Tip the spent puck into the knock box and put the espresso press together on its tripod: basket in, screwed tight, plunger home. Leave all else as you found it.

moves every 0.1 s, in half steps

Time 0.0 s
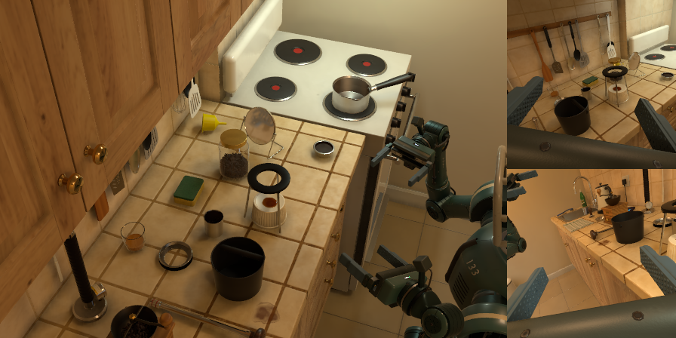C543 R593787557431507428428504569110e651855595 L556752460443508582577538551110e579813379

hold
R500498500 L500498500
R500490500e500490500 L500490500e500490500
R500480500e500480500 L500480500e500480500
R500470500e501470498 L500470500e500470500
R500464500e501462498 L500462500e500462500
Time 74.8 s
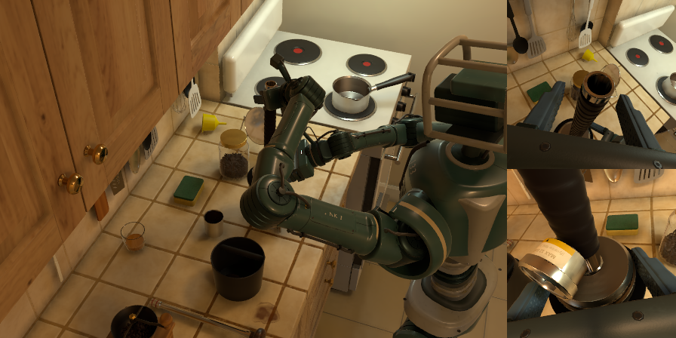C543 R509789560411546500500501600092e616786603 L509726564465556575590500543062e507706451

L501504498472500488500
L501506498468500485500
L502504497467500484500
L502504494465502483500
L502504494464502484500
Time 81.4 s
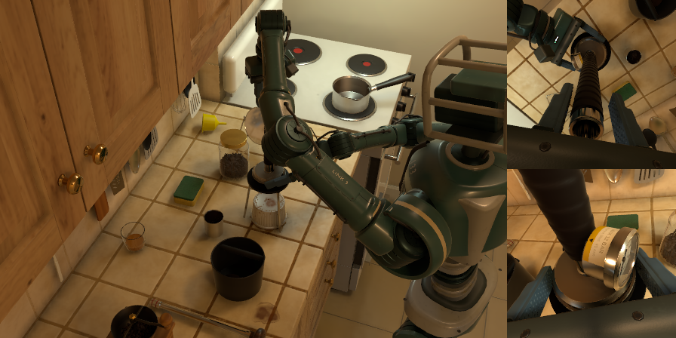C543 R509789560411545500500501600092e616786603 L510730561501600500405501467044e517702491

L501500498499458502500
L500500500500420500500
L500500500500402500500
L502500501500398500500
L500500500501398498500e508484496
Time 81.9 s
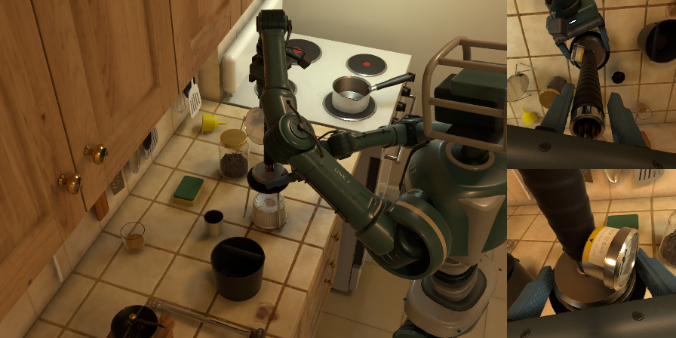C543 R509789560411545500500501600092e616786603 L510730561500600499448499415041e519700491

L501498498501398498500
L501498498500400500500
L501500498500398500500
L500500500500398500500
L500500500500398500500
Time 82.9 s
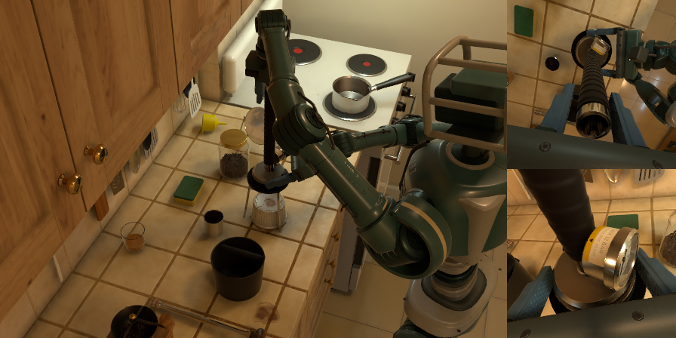C543 R509789560411545500500501600092e616786603 L510730561500600500598500481041e523693489

L501500498500398500500
L500498500500398500500e518482499
L500498500500398500500
L500498500499400502500
L501502498499400502500
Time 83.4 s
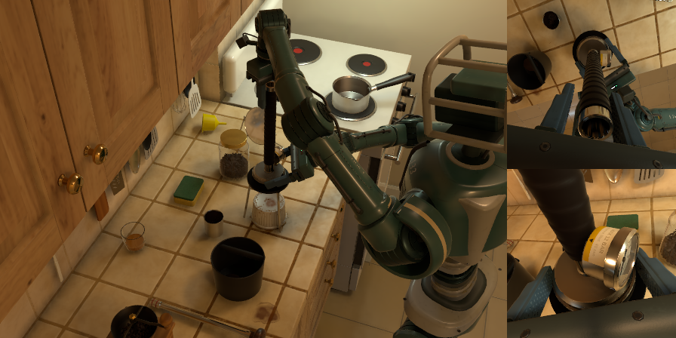C543 R509789560411545500500501600092e616786603 L510730561501600500572500569041e527689490

L501500498500398500500
L501500498500398500500
L500500500500398500500
L500500500502398501500
L500498500502398501500e500500500
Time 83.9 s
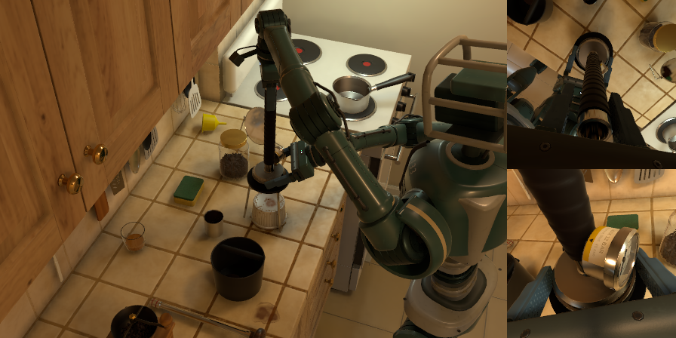C543 R509789560411545500500501600092e616786603 L510730561500600500484500599041e531686490

L501498498500398500500
L500500500498398499500e496504502
L500500500500406500500
L500500500500442500500
L501500498500480500500
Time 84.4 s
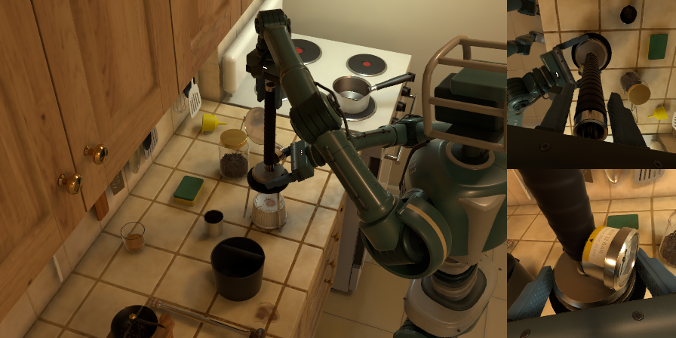C543 R509789560411545500500501600092e617786603 L510730561500600500417500556041e531686490

hold
L500500500500500500500
L500498500500494500500
L500500500499458502500
L500500500499426502500
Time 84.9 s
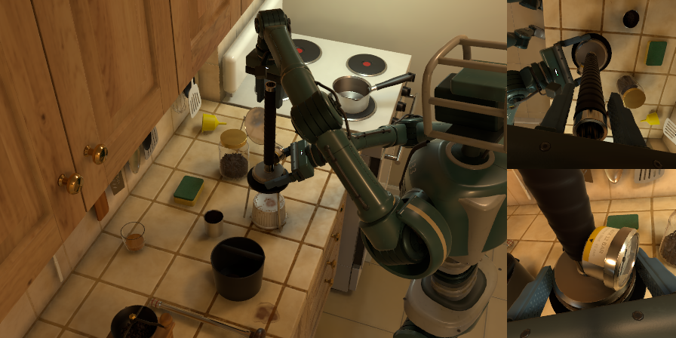C543 R509789560411545500500501600092e617786603 L510730561500600499410500543041e532686490

L500500500499444502500
hold
L501500498500498500500
L501500498500500500470
hold
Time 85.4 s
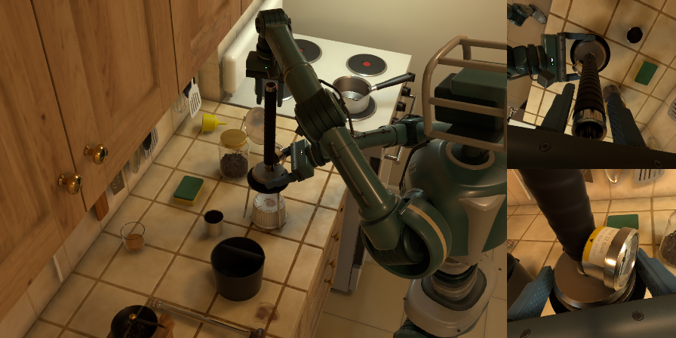C543 R509789560411545500500501600092e617786603 L510730561500600499402500519036e533685491

hold
hold
L497500500502508501500
L498500499500544500500
L498500499500582500500
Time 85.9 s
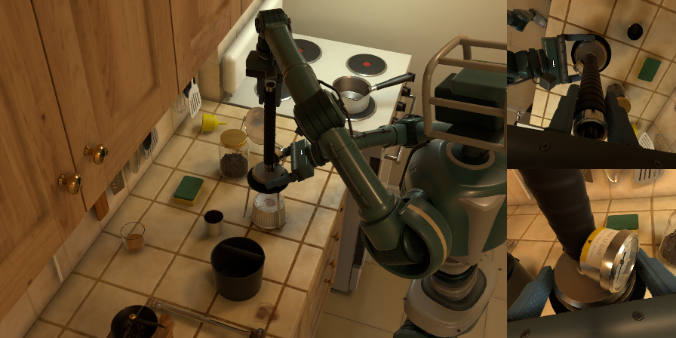C543 R509789560411545500500501600092e616786603 L510730561500600499406500533031e532686490

L500500500500598500500
L500500500500602500500
L500500500500604497500
L501500498500604497500
L504500498497604498500e489512501
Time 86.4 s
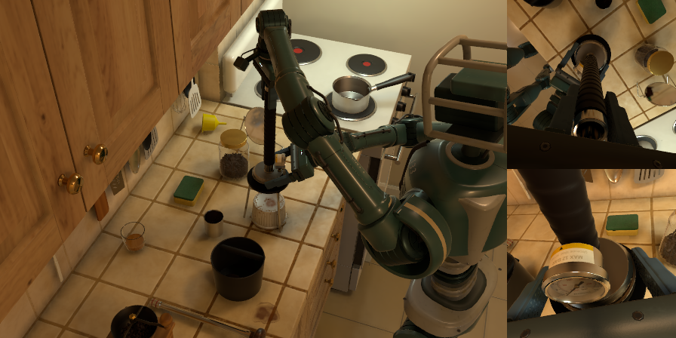C543 R509789560411545500500500600092e616786603 L509730561499600500473500596030e527690489

L504500498497602498500
L504500498495602496500
L504500495495602496500
L502500494494602498500
L502500494493602499500
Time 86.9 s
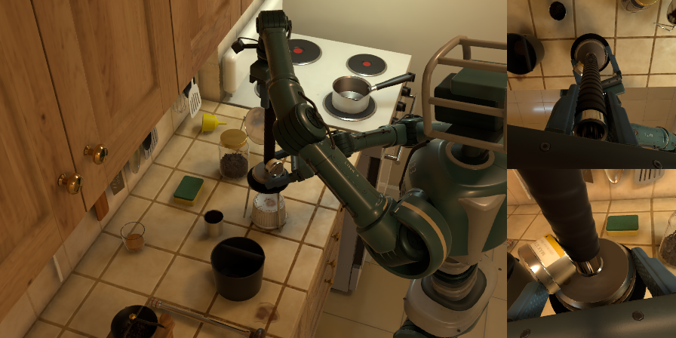C543 R509789560411545500500500600092e616786603 L510730562500600502564499577030e523693489

L501500496494604501500e497512508
L499500494494604501500
L499500494496604502500
L498500496496602502500
L498500496496602502500
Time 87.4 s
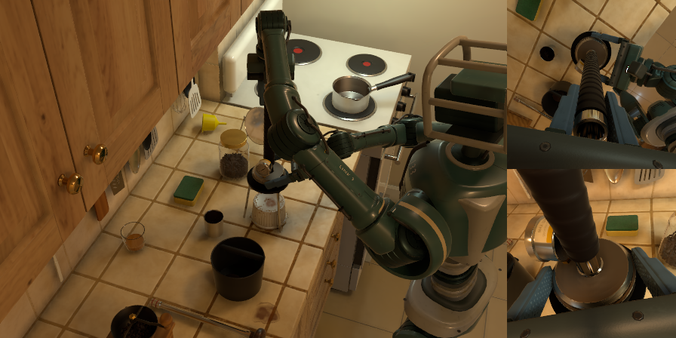C543 R509789560411546500500499600092e616786603 L510730561501600500599499489029e520697490

L498500499498602503500
L498500499499602502500e496506502
L498500499499602502500
L498500499497604500500
L498500499497604500500
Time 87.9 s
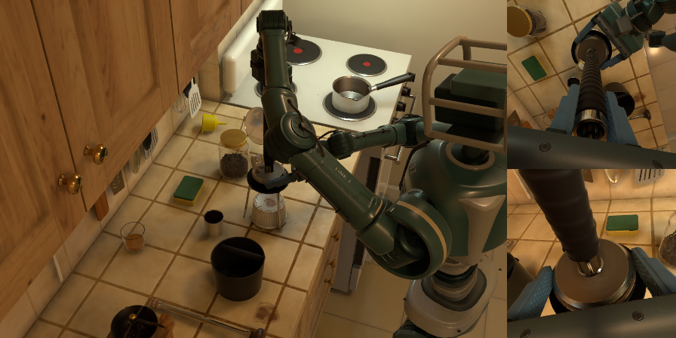C543 R509789560411546500500500600092e616786603 L510731561500600500555500416029e519700491

L500500497497602500500e502498501
L500500497497600500500
L500500497496582499500
L500500497496566499500e502502507
L501500496496558499500
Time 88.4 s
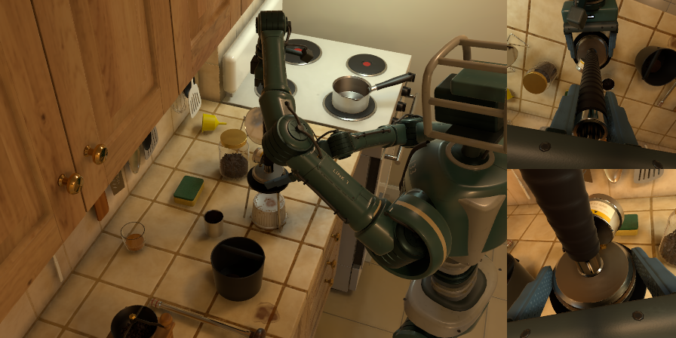C543 R509789560411546500501501600092e616786602 L510731561500600501467501406029e518701490

L501500496494556501500e509490502
L502500497494558501500
L502500497494556501500
L500500497494536501500
hold
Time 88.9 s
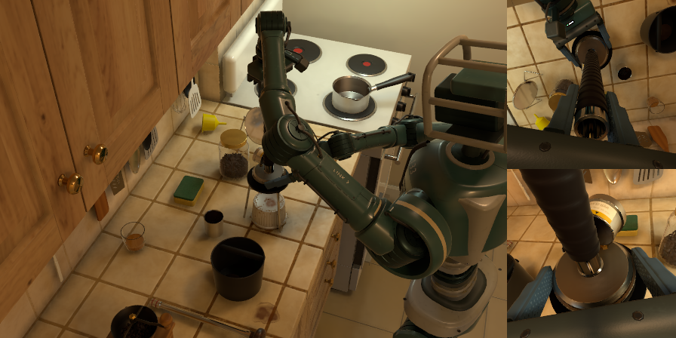C543 R509789560411545501501500600092e616786602 L510731561501600501429501430031e518701490

hold
L502500497
L502500497496506502500
L501500496496522502500
L500500497496540502500
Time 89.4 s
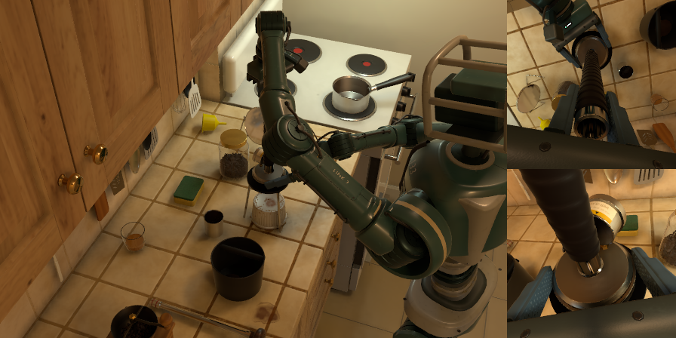C543 R509789560411545501501500600092e616786602 L510731561501600501426501433031e517701490

L500500497496550502500
L500500497496548502500
L500500497496530502500
hold
hold
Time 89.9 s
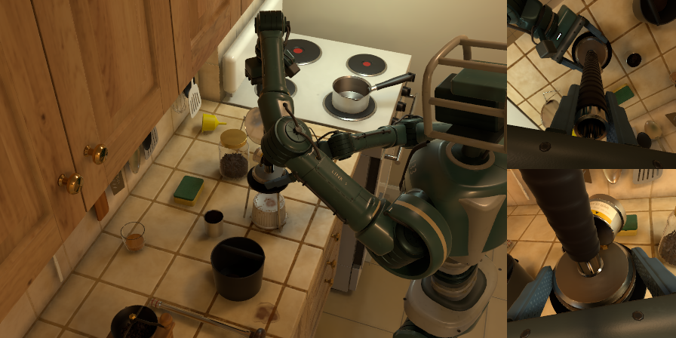C543 R509789560411545501501500600092e616786602 L510731561501600501408502461029e517702491

R500500500500498500518 L500500497496504505515
hold
R500500500
hold
R503500500 L502500501500492500515
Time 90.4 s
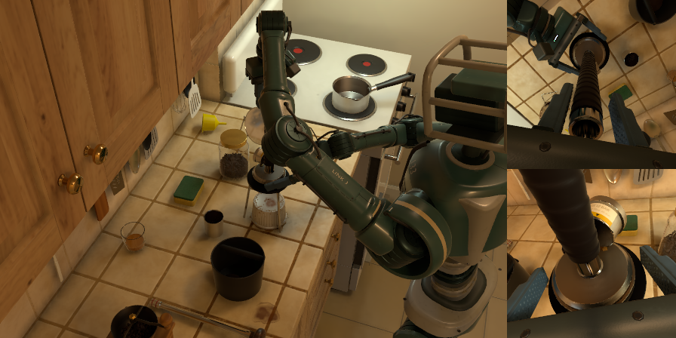C543 R509788560411545501501500600110e616786602 L510731561500600499407499463044e517702491

R510498500 L502500501500454500500e507490498
R521496499 L500500500500414500521
R538494500 L500498500500396500500
R554492500 L500500500500394500520
R561490500 L500500500502392501500e509484495
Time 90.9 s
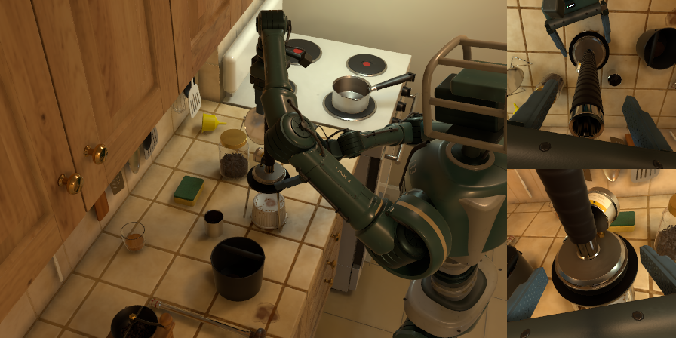C543 R517787560411545501501500600110e622786605 L510731561500600499456499410083e519700491

R560490499 L500500500502400501500
R546494501 L500500500500438500500
R527496501 L500500500500478500500
R513498500
hold
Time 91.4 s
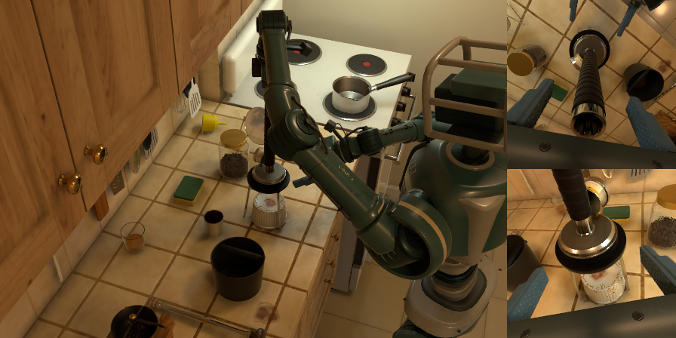C543 R528785560411545501501500600110e629786608 L510731561500600499504499400088e520698490

hold
hold
hold
hold
L499502502
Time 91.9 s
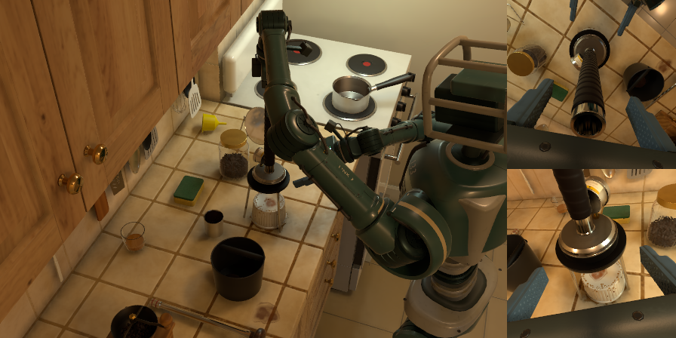C543 R528785560411545500501500600110e629786608 L510731561500600499503499400088e520698490

hold
hold
hold
R503492502500502500500 L500500500500468500500
R507482508500506500500 L500500500500438500500
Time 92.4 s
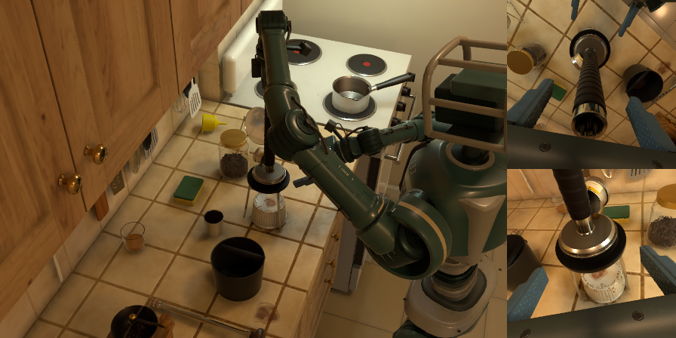C543 R528785561411545501501500600110e629786608 L510731561500600499513499401088e520698490

R510468516500514497500 L500498500502428501500
R515456522500520497500 L502500501502428501500
R519440531500524497500 L500500500500426500500
R520430539498528496500e460474502 L501498498500432500500e510486497
R519426541497532495500 L502488497500458500500
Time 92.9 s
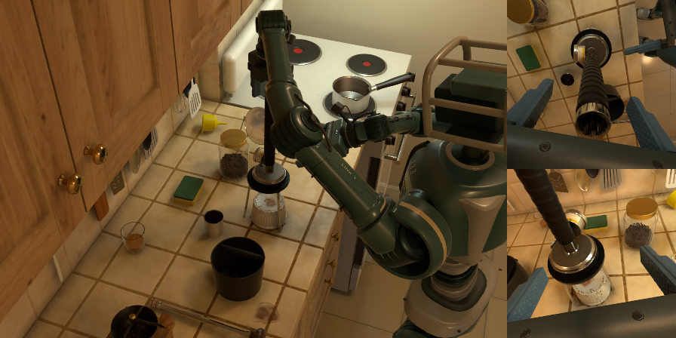C543 R532771568414548517520500598110e622781609 L510731561500600499572499430088e522695490

R516426541497532495500 L505476494
R510436536498526496500 L506458489502498501500
R506448528500522497500 L507444485504498501500
R505462519498516499500 L505444481507492501500
R503476512498510499500 L500454477513488500500
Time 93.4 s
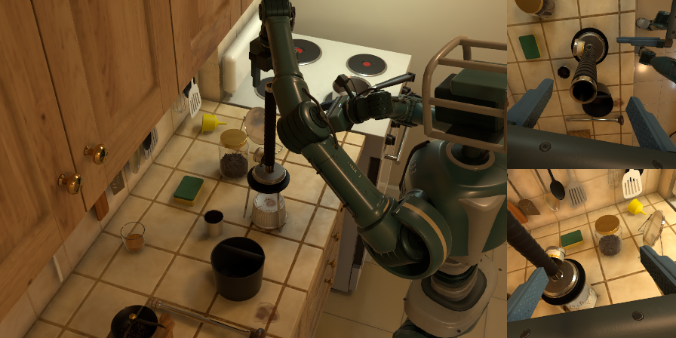C543 R535756576422551535542502591110e612771609 L511719558499600502578502438088e525691488

R499490507 L493470479519482502500
L487486482522478502500
L485496483524474502500
L485500483526474503500
L484500482526474503500e486498428
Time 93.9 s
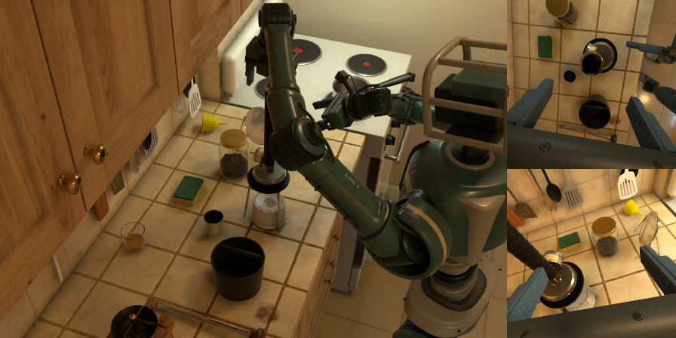C543 R535755577422551536543502590110e611770609 L508715553495597522589515458088e520689471

L482500481527474501500e489500430
R500500500 L484498482527474501500
L482498481526474503500
L482498481526474503500
L484498482526474503500
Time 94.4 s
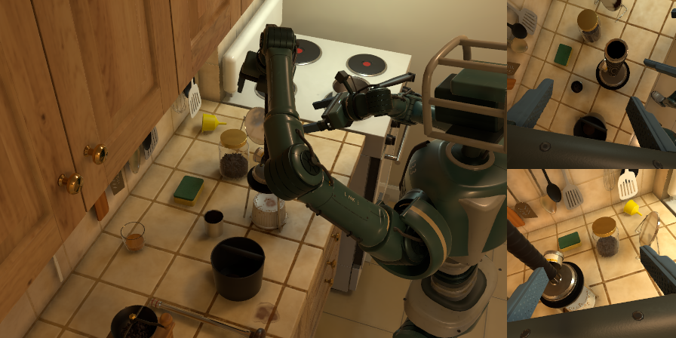C543 R535755577422551536543501590110e611770609 L503715547484589543596524486088e518690453

L482498481526474503500
L482498481524474502500
L483496479526474500500
L482498478527474501500
L482498478526474503500
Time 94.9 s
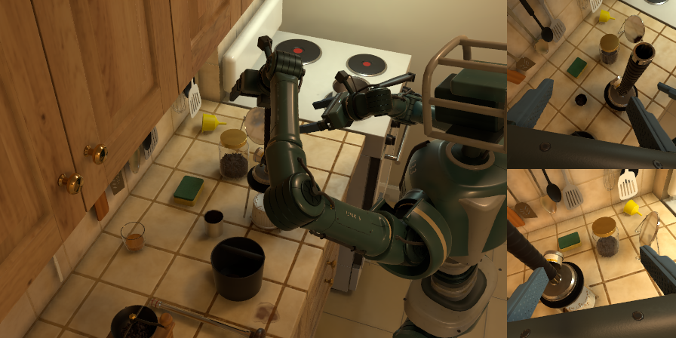C543 R535755577422551536543502590110e611770609 L499714542470576558595525517088e518694438

L481496479526474503500
L481496479526474503500e496526463
L482496478526474503500e495528465
L480498477526474503500e491534470
L482496475526474503500e491532473
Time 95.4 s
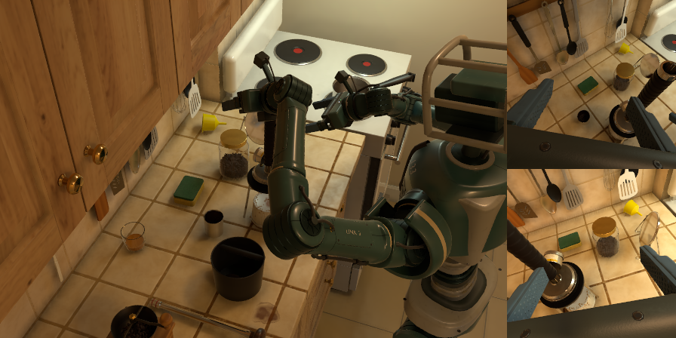C543 R535755577422551536543501590110e611770609 L493714536452559565587520546088e517701428

L480496477526474503500
L480496477526474503500
L482498475526474503500
L482498475524474502500
L485498478523476500500
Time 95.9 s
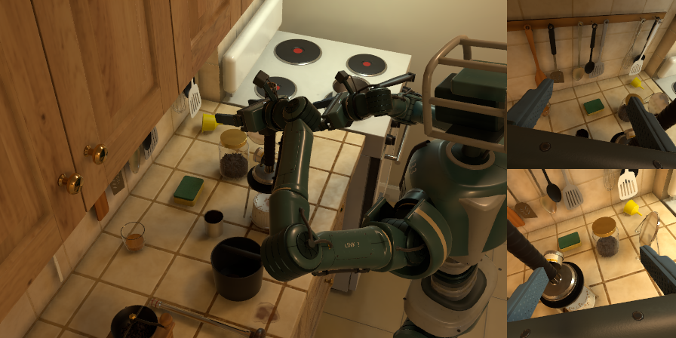C543 R535755577422551537543501590110e611770609 L488713529435542563572508569088e517707422

L487498482520480501500
L490498487514486501500
L492498491509492502500
hold
hold
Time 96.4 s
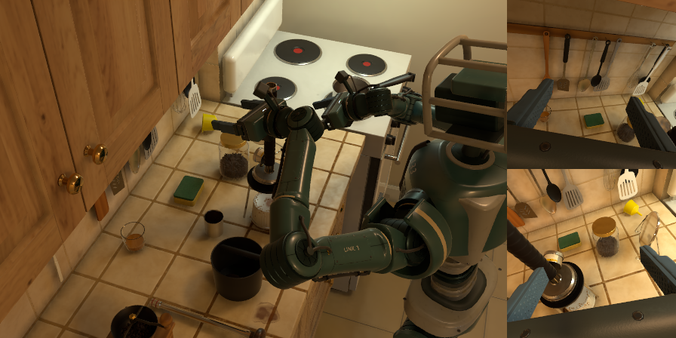C543 R535755577422551537543501590110e611770609 L486712526427534560564500577088e516710420

hold
hold
hold
R499500502
hold
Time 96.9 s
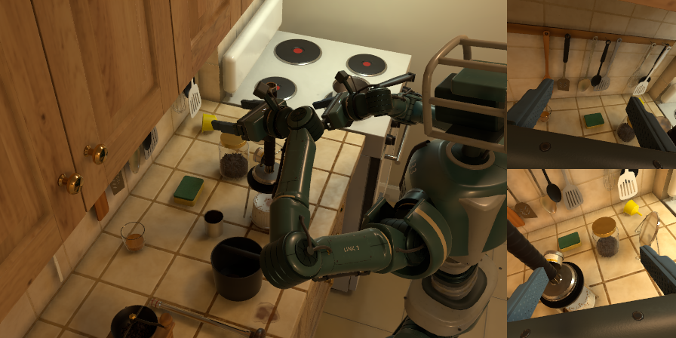C543 R535755577422551537543501590110e611770609 L486712526427534560564500577088e516709420

hold
hold
B499502503
B495506513
B489513527
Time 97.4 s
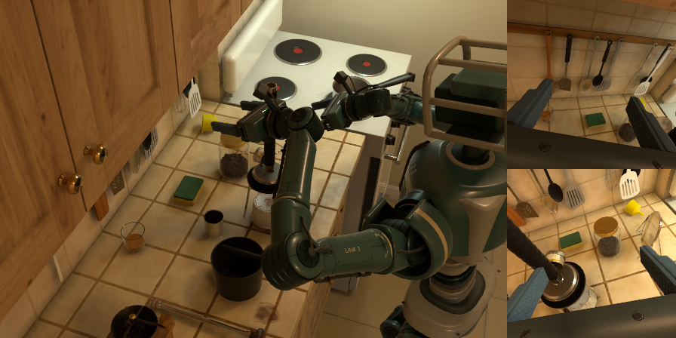C543 R534755576422551535542502591110e609770608 L485712523427534559562500578088e517709417

B484519540
R501498493 B480525551
B476529560
B473531565
L502500497 B472531567
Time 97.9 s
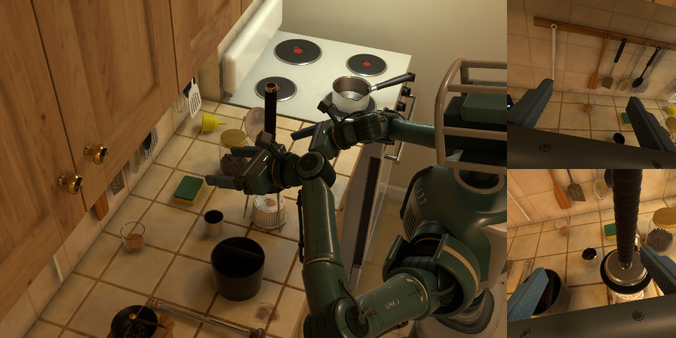C543 R520755538416552519523501597110e588770585 L483712477416534543546500589088e536709380

B473531566
B475529562
B478526555
B482521546
B487516534
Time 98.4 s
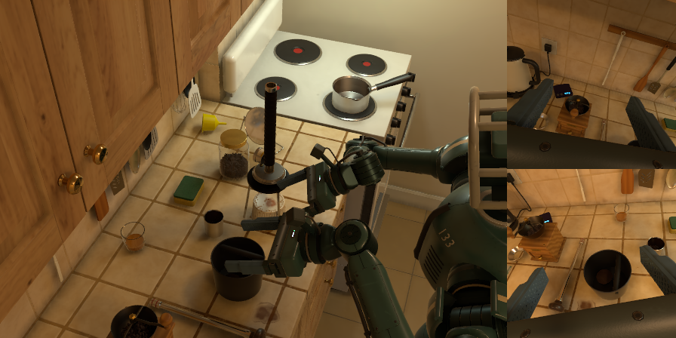C543 R515755494414551500501501600110e571770556 L493712426409534524525500597088e565710344

B492509520
hold
hold
hold
hold
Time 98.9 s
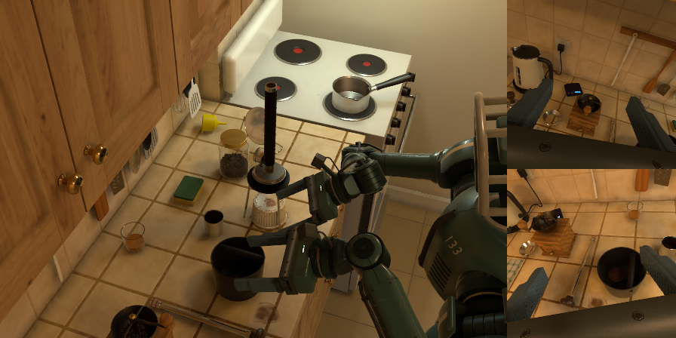C543 R515755489414551497498502600110e569770551 L495712420408534520522500598088e571710340

hold
hold
hold
hold
hold
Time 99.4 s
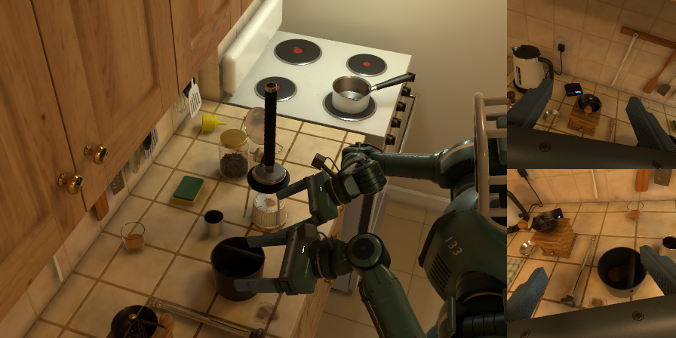C543 R515755488414551497497501600110e569770551 L495712420408534520521500598088e571710339

R499510494500502500494 L500498510500504500500
R496522489500504500488 L501498524502510501500
R492542478501508498500 L504496544503518502500
R489558468500514497494 L506492563503526502500
R486574460500518497500 L506490579505532504500
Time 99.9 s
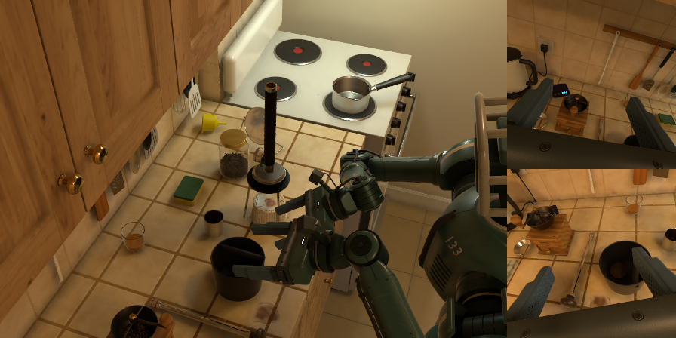C543 R514763483415552503504501600092e567773546 L496711429411532532534499594088e568709341

R483586453500518497494 L509490589506534505500e480484522
R483592451500518497500 L510488593506538505500e479482527
R485592452500520497497 L510488593506538505500e475486528
R485592452500520497500 L510488593506538505500e469490532
R485592452501518496500 L510488593506540505500e468492533
